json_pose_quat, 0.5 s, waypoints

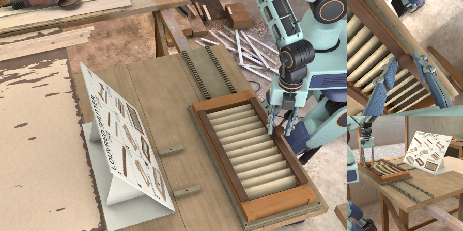R 206 296 86, 0 0 -100, -98 19 0, 40. Camera 548 1135 1056, -2 -69 -73, -100 5 -2
{"arm": {"position": [0.206, 0.296, 0.086], "rotation": [0.000, -0.636, 0.772, 0.000], "gripper": 0.040}}

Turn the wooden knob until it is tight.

{"arm": {"position": [0.205, 0.296, 0.086], "rotation": [-0.004, -0.638, 0.770, -0.001], "gripper": 0.018}}
